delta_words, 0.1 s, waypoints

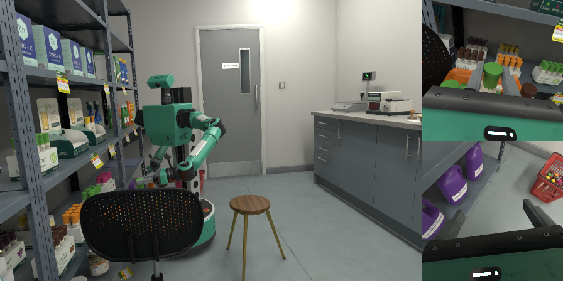R -555 638 2293, -34 56 75, 77 -29 57, 110. L -333 361 1143, -98 14 -11, -11 1 99, 33. Base. Camera 1170, -1 17 99, 100 5 0

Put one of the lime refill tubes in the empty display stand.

R right 0 tipaway 0 L up 74 away 1 tipaway 0 close 5 B500500500
